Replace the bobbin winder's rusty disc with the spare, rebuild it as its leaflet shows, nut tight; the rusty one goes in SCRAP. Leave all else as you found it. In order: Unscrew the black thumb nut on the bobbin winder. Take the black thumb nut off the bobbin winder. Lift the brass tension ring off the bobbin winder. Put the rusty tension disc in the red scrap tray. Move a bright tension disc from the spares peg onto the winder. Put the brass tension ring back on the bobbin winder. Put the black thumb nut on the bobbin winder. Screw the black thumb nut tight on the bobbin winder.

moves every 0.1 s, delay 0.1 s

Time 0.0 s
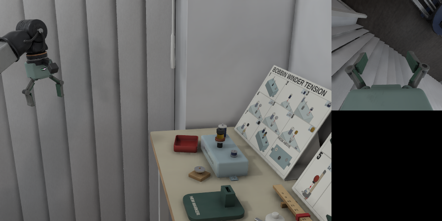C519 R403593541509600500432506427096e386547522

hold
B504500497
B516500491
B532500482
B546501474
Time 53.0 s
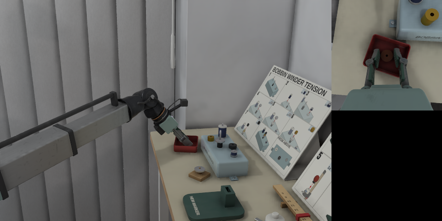C519 R519638563564575515523500403037e466599535

R500482498500500500503
R502481488
R503482476500499501505
R506485458
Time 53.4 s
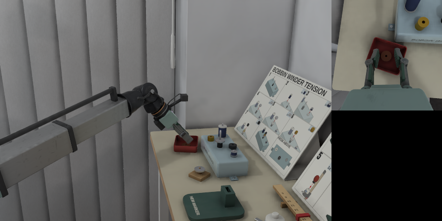C519 R519633561564575515523500403042e466595535

R508488444500498502503
R509491434500498501500
R509493430499497501500
R510496429499497501500
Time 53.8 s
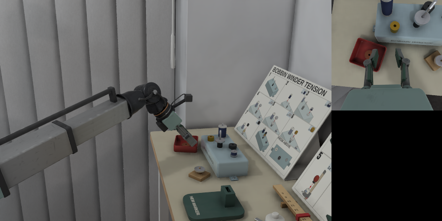C519 R522629545563576517525500403045e468591521

R510498429499498502500
R510500429500498502500
R509502431500498502500
R508505441500498501500
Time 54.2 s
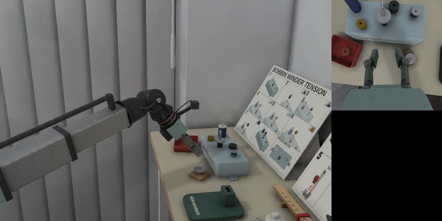C519 R525629523561577518528500404045e470590501

R506507453499498501500
R504506471
hold
hold
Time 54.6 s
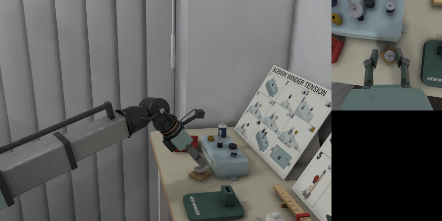C519 R526630510560578519530500405045e472591485

hold
hold
R501506499
R501511498
R501512498
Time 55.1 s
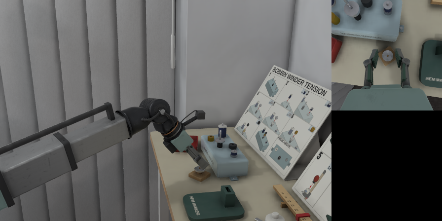C519 R527631508560578519530500405045e472592484

R500509498
R500505499
hold
hold
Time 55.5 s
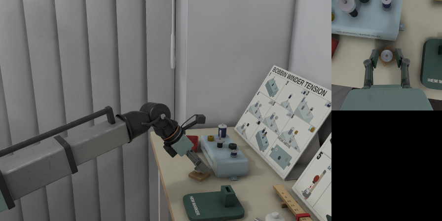C519 R527634508560578519530500405045e472594484

R500500500500500500493
R500500500
hold
hold
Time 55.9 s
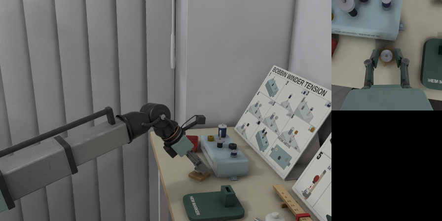C519 R527634508560578519530500405038e472594484

R500500500500500500462
hold
hold
hold
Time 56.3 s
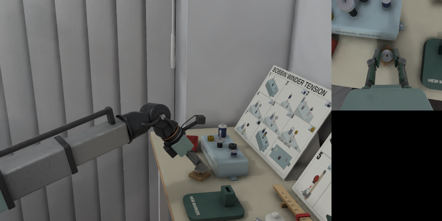C519 R527634508560578519530500405032e472594484

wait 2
R500493500
R500484501
R503475505500499500500
R507470510
R515465520
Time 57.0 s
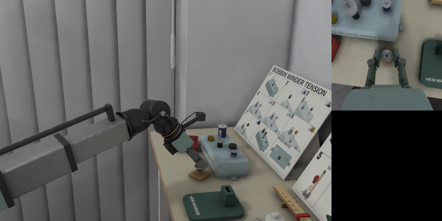C519 R527631508560578519530500405031e473591484

R522462529500498500500
R528461537
R531462542500498500500
R533466544500498500500
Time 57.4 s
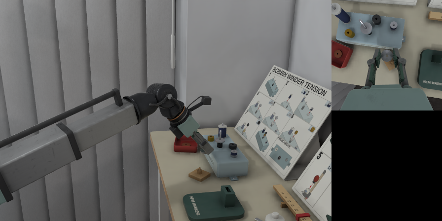C519 R532620515559578519531500405031e479581490

R532472544
R528481538501498499500
R521490529
R513497518
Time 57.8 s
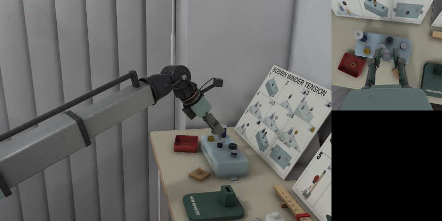C519 R542610528559578520533500406031e489573503

R506500509500499500500
hold
hold
hold
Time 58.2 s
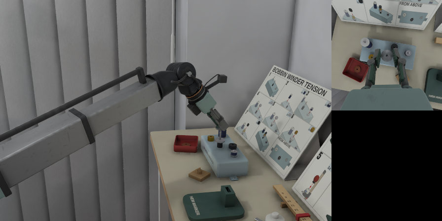C519 R545610533559578521534500406031e492572506

R501501500
R501503500
R501506500
R501508500
R500512500
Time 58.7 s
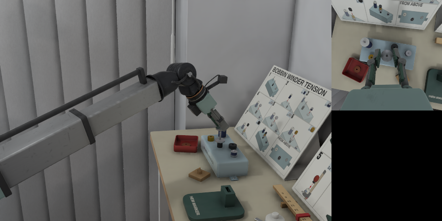C519 R546610533559578521534500406031e493573507

R500516500
R500520500
R500521500
R500517500
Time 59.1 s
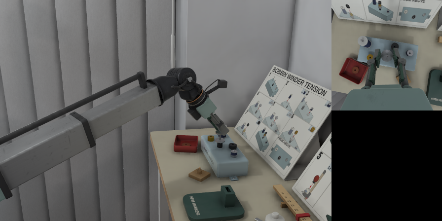C519 R546615533559578521534500406031e493576506

R500511500
hold
hold
hold
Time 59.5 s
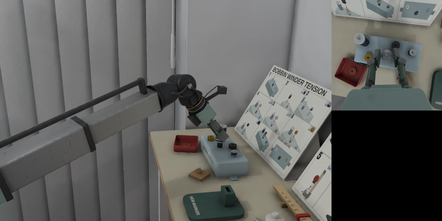C519 R546619533559578521534500406031e493580506

hold
R500500500500500500510
hold
hold
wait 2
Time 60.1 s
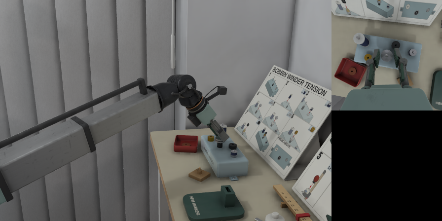C519 R546619533559578521534500406036e493580506

R500494500
R500488500
R500479500
R500474501500500500497
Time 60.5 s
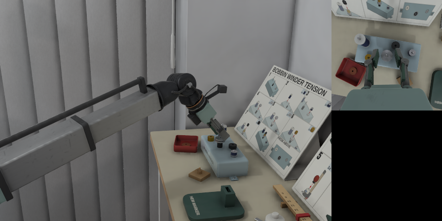C519 R546617533559578521534500406042e493579506

R498471504
R495472510500499499494
R489483521501498499500
R484496532501497498500
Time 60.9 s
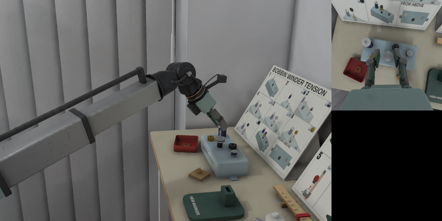C519 R545609535559578522535500406036e492572507

R483517535501497498500
R485533531501497497500
R490538521501497498500
R494535512501497498500
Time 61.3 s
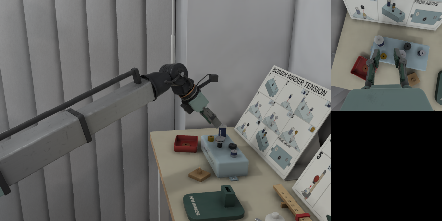C519 R540613544560576524538500407036e488575514

R497524506
hold
hold
hold
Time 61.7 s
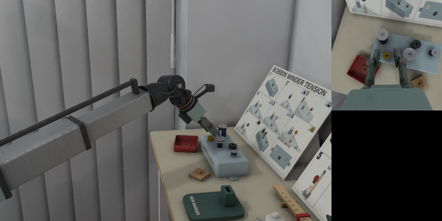C519 R539621546561575526540500408036e486583516

hold
R501509500
R501515500
R501516500
R501511500
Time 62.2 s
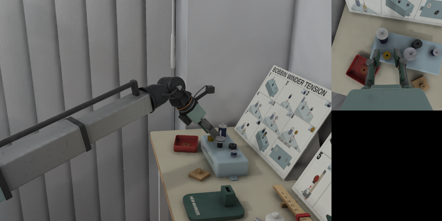C519 R539623547561575526540500408036e486585516

hold
hold
hold
R500501500500500500493
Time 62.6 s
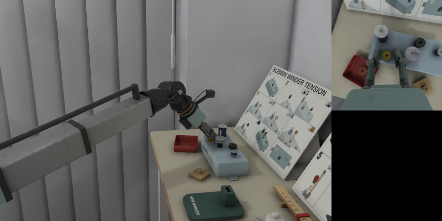C519 R540626546561575526540500408036e486587516

hold
hold
hold
R500500500500500500471
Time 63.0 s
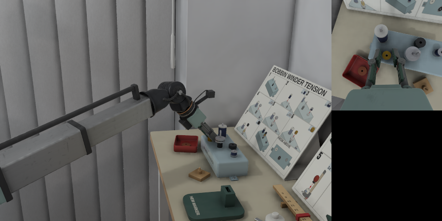C519 R540626546561575526540500408029e486588516

hold
hold
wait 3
R500495500
R500488500
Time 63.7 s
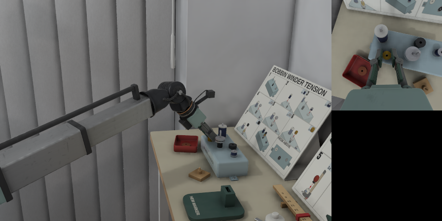C519 R540626546561575526540500408021e486588516

R501476498500501500500
R503466493500502500500
R508458480500503500500
R513457467500504500500
